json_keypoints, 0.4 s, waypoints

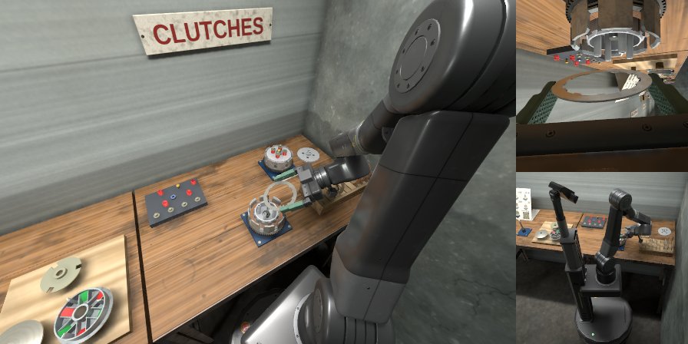R 188 312 994, -69 53 -50, -57 -82 -7, 108. Base. Head 50 45. Camera -117 63 1476, 45 54 -71, 77 -64 0
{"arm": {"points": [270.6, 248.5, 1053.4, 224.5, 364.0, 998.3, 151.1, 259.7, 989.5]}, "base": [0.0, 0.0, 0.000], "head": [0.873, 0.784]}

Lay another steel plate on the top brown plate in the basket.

{"arm": {"points": [238.0, 243.6, 1003.1, 187.3, 364.8, 978.3, 110.6, 275.3, 977.4]}}
